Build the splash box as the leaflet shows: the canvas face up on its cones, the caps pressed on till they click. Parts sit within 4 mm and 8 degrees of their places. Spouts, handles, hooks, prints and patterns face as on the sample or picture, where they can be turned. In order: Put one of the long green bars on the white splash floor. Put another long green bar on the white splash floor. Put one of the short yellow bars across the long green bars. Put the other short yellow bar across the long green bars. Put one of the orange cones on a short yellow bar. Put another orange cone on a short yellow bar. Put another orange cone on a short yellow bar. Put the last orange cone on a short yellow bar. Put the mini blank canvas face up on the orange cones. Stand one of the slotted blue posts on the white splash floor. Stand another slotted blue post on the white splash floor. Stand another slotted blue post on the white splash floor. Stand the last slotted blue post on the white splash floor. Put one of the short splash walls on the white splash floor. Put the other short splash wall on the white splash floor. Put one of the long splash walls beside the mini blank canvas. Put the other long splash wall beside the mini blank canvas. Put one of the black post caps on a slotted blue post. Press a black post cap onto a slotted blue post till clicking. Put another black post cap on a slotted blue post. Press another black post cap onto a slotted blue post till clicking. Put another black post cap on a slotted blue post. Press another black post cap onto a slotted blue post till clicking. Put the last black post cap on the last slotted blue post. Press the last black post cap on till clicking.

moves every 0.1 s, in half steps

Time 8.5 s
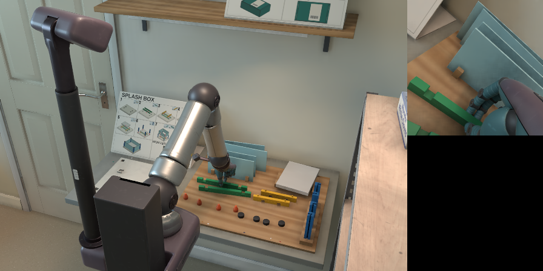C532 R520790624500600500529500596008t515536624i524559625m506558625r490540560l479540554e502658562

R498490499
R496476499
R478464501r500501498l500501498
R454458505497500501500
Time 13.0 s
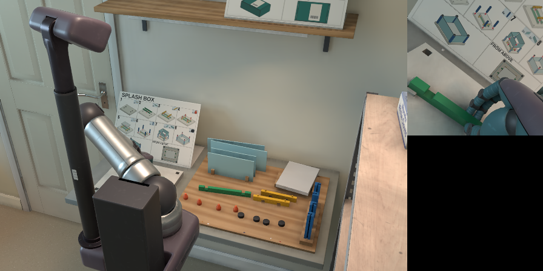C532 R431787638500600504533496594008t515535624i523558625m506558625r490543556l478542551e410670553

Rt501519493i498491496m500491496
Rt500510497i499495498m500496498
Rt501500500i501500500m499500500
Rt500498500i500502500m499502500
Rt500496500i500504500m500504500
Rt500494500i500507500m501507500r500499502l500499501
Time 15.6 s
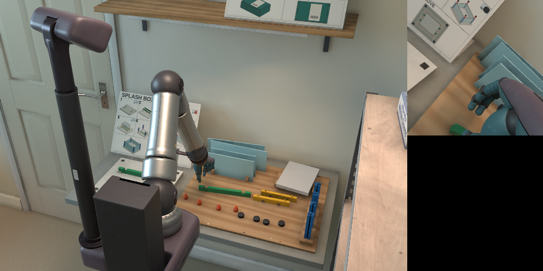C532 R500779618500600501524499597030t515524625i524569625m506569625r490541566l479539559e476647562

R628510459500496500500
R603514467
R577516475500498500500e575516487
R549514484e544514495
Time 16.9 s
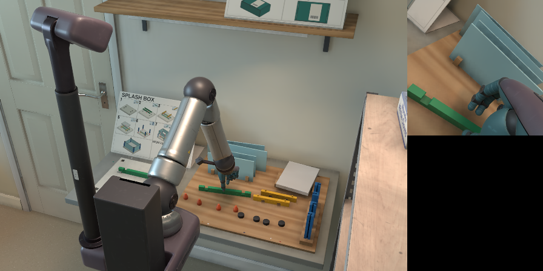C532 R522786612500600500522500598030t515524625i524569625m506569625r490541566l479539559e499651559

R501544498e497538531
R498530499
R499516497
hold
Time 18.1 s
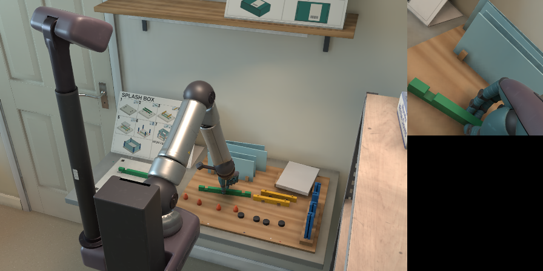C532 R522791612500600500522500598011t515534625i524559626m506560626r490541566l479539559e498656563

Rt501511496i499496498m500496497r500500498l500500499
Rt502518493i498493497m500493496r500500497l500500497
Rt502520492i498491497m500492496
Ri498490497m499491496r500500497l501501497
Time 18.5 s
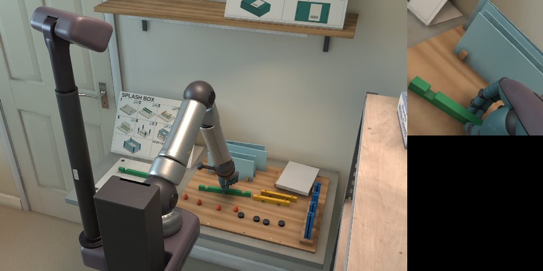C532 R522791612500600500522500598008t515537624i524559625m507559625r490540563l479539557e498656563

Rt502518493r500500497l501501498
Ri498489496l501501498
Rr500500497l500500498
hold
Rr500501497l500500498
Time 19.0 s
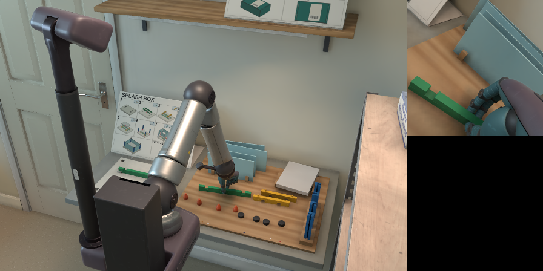C532 R522791612500600500522500598008t515536624i523559625m506559625r490540559l479540553e498656563

R501490498
R498474499
R485456501r500501498l500501499
R461442501
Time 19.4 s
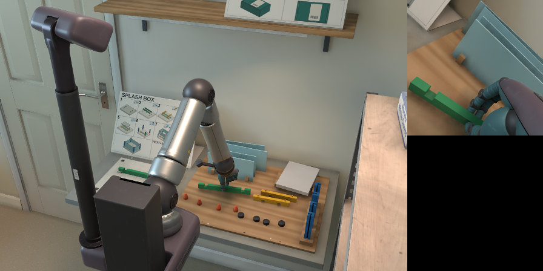C532 R521786612500600500522500598008t515536624i523559625m506559625r490542557l478541552e498654561

R430438506497502501500
R394444511495504502500
R367458516493504502500
R352472516493506502500
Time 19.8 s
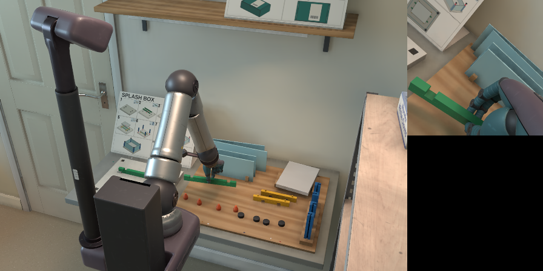C532 R507779614499600498524503597008t515536624i523559625m506559625r490542556l478541551e485645559

R343482516492506504500
R343488516492506504500
R341494515490506503500t501517493r499501499l500501499
R341496515490508503500
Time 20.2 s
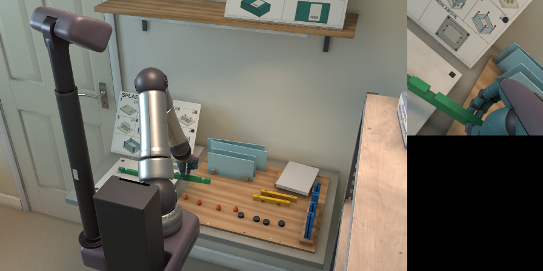C532 R477776617497600492528508596008t515536624i523559625m506559625r490542556l478542551e461643559

R341498517492508505500
R341500517492506505500
R343502516492506504500
R343508516492506504500
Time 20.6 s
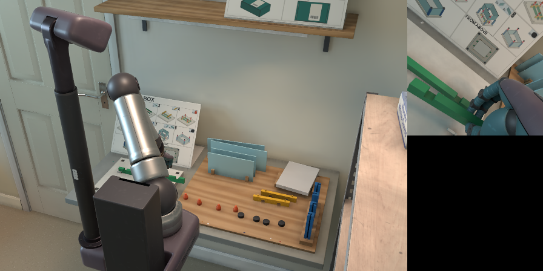C532 R450777620494599487531514594008t514536624i523559625m506559625r490543556l478542551e440646555

R350512514494506504500
R366520513495504502500
R397526509
R428532506499502502500
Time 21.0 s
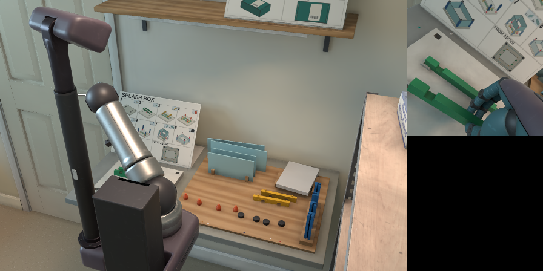C532 R430780622492599485533517593008t514536624i523559625m506559625r490543556l478542551e424653552

R459528502
hold
R494506498
hold
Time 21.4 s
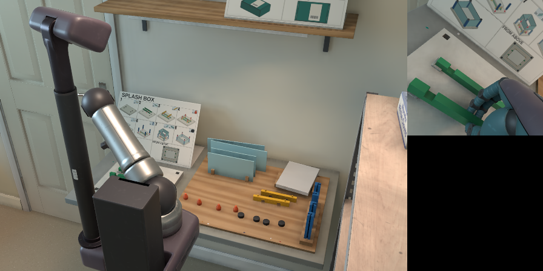C532 R425784623492598485534517593008t514536624i523559625m506559625r490543556l478542551e420657552

hold
R501504498500502500500
R500510500502504501500
R502512501
R501510498
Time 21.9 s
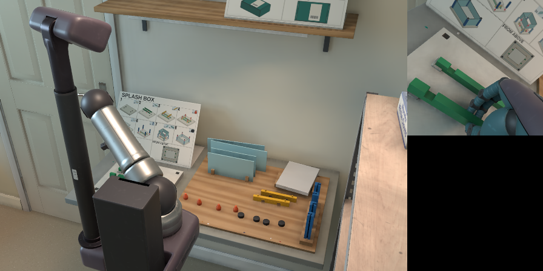C532 R425785623491599486535517592008t514536624i523559625m506559625r490543556l478542551e419658552

R503508497
R503506497
R506504496
R508502496501500498500
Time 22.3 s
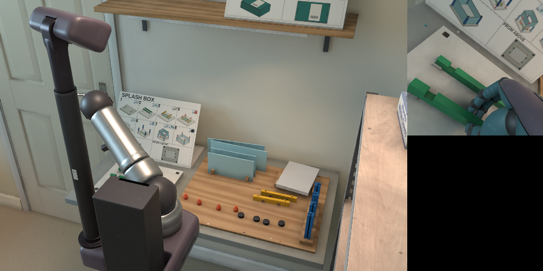C532 R425786623491599486535516592008t514536623i523559625m506559625r490543556l478542551e418659553

R508502496499500497500
R507502498
R506502502
R506502502501500498500
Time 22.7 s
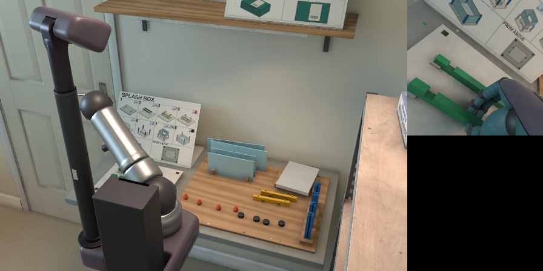C532 R426787623492599485536517592008t515536623i523559625m506559625r490543556l478542551e418659553

R501504498510500495500
R498504493522502491500
R496506488530502487500
R496504488532500488500
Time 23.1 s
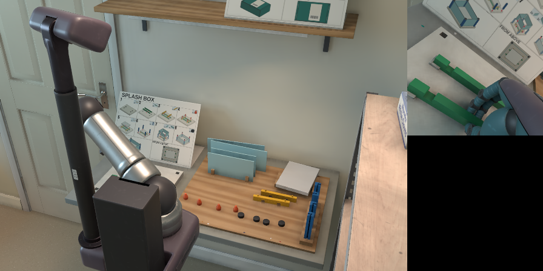C532 R425788623496600494537507593008t514535624i523558625m506558625r490543556l478542551e409664547

R496500492524500492500
R498500495
hold
hold
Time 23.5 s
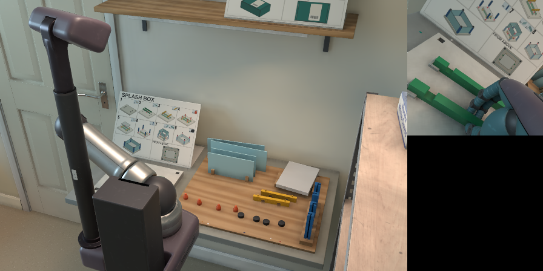C532 R425788623500600505537496593008t514535624i523558625m506558625r490543556l478542551e400670540

hold
Rt502514496i499493498m500494498
Rt501505499i500498499m500498499
Rt500499500i500501500m500501500
Rt500497500i500503500m500503500
Rt500496500i500504500m500505500
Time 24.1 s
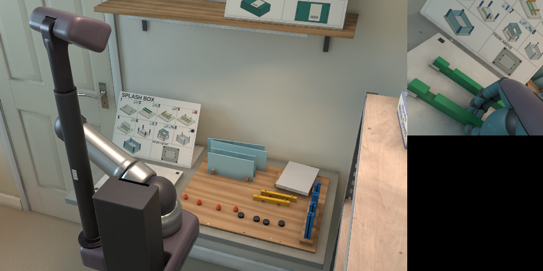C532 R425788623500600505537496593012t514533624i523560625m506560625r490543556l478542551e400670540

Rm500504500
Rt500497500i500503500r500499502l500499501
Ri500503500m500501500r500498506l501497503
R503496499t501498500m500501500r500499504l500498504
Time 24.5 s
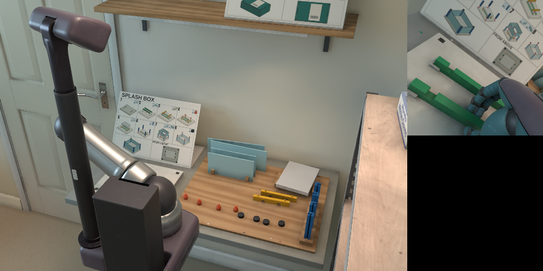C532 R425788623500600505537496593019t514530624i523564625m506564625r490541558l478541552e400670540

R503482497r501498504l501498506
R508466496r500499505
R528456493l501500504
R555454488503498499500r500500504l501500503
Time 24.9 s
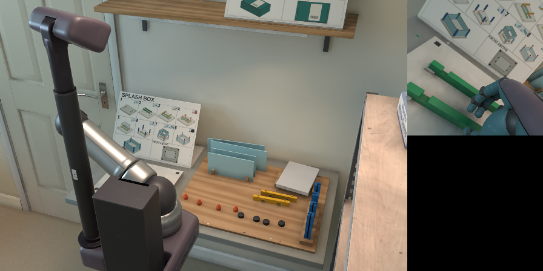C532 R427783622500600505537495593021t515529624i523565625m506565625r490540564l479539558e401666539

R594462481t500505499i500498499m500498499r500500501l500500501
R624472475505498498500t500499500i500501500m501501500r500500501l500500501e552456532
R647482470505498498500t501506499i500498500m500498500r500500499l500500499e562466546
R656488467505498498500t501512497i499495499m500495499r500500497l501500498e567478556
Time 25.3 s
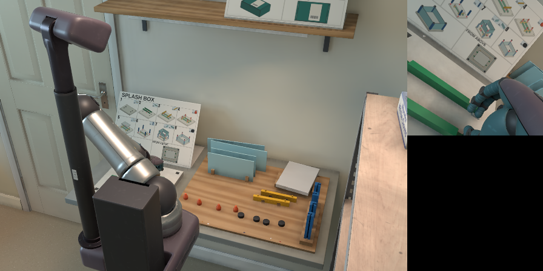C532 R448779619501600508535492593017t515532623i523564625m506564625r490540565l478539559e410659544

R661494467507498498500t502518495i499491498m500492497e574486565
R663498466508498496500t499495502i501501501m500502501r500500502l500500501
R664500464508498496500r500500502
R664500464508498496500m500505502r500500502e592514574
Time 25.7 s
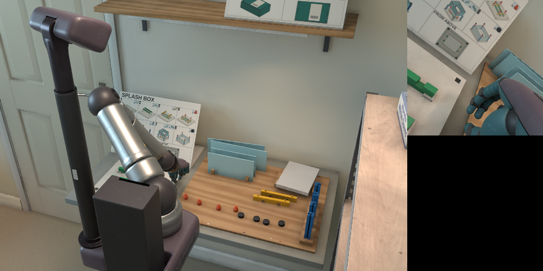C532 R475778614503599512534488593016t515533624i524563625m506564625r490540565l478539559e423657555

R664500464508498496500i500502500e599522574
R665502466508498496500t500498500e604530572
R665502466510498497500e613534569
R666502464510498497500e622538563
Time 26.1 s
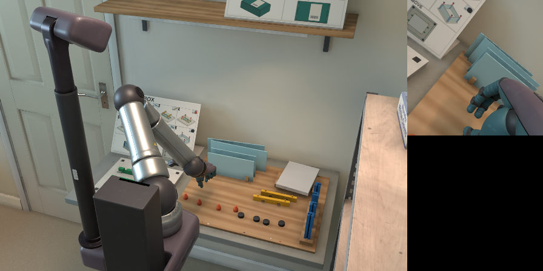C532 R503779609505599516532483593019t515530625i524564625m506564625r490540565l478539559e441661568

R664502464510498495500e627542555
R664502464508496495500e630544545
R663502466508496496500e635546534
R666502464508498496500e638546524
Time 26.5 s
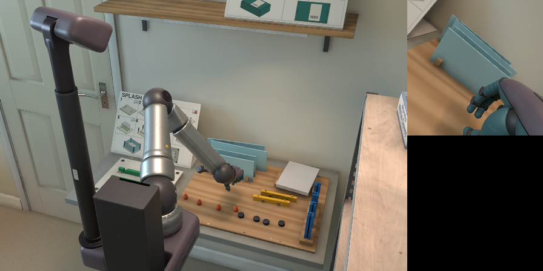C532 R531779604507598521530478593020t515529625i524564625m506564625r490540565l478539559e463669576

R666504464507498498500e638548514
R663504466507498498500e637548503
R650506467507498498500e625548494
R632508471e608546490
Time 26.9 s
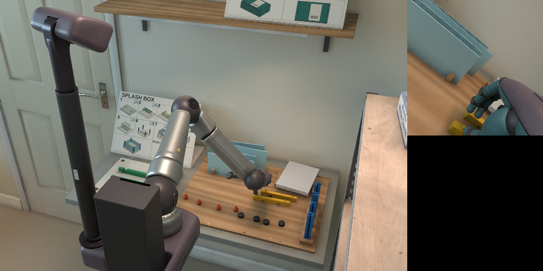C532 R557780598507597525529474592020t515529625i524564625m506564625r490540565l478539559e486677577

R602514477
R572516484503500499500
R542512490
hold
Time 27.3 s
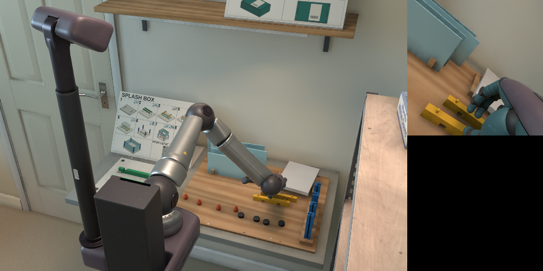C532 R569783596507596526528473592020t515529625i524564625m506564625r490540565l478539559e498683575

R505500498501500498500
hold
hold
R498514499
R498528499
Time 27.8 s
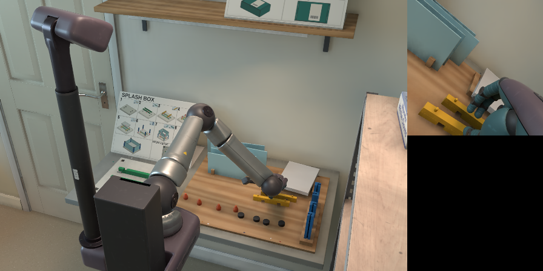C532 R570783596508596526528473592020t515529625i524564625m506564625r490540565l478539559e499683575

R498540499
R499538497
R497528497
hold
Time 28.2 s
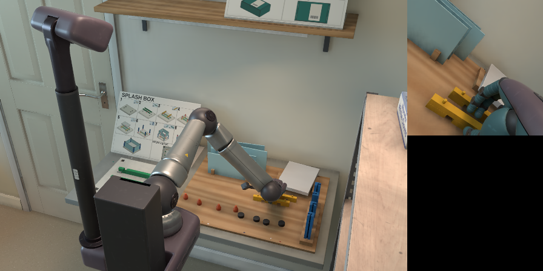C532 R569790596508596526528473592020t515529625i524564625m506564625r490540565l478539559e500688576

hold
Rt500506500i500496500m500496500
hold
Rt500506500i500495500m500495500
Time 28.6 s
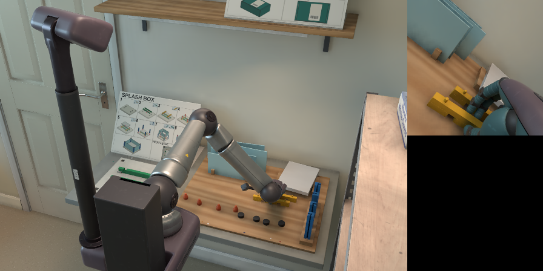C532 R569790596508596526528472592015t515532625i524562625m506562625r490540565l478539559e500688576

R501500498t500505500i500495500m500495500
Rt501504499i500499500m500499500
Rt501512496i499496498m500496498r500501499l501500499
Rt502519493i498493497m500493496r500500497l501500497
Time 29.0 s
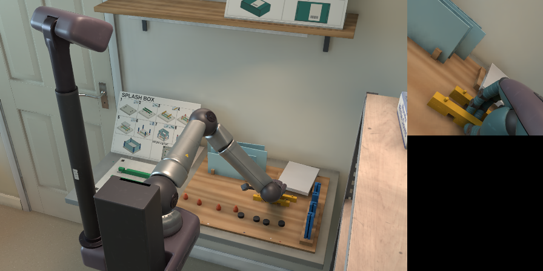C532 R569790596508596526528473592010t515535625i524560626m506560626r490540565l479539559e501688576

Rt502520492i498490496m499491495
Ri498489496m499490495r500500497
Rm499490496r500500497l501501497
Rt502519493
